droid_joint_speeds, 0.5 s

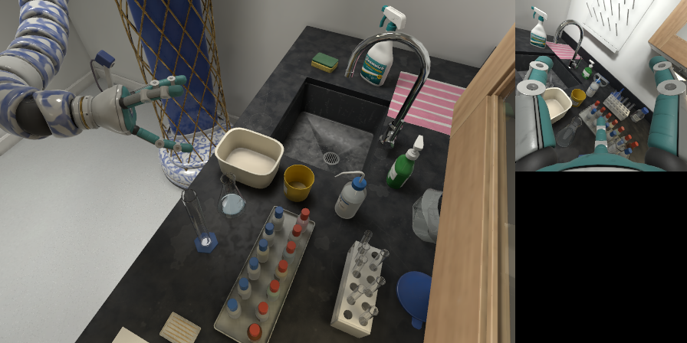R joints 56 22 -27 7 66 -30 14, 885 -66 1277, 16 98 -7, 99 -17 0, 142, tips 0 -82 147, 71 41 147, -71 41 147. Torso joints 661. Camera 1324 -68 1656, -54 20 -82, 33 94 1

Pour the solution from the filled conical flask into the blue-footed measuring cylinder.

[0.15, -0.09, -0.19, 0.07, -0.72, -0.01, -0.06, 0.19, 0.000, 0.035, 0.001, -0.025, -0.015, 0.001, 0.025, -0.015, 0.001, 0.000]
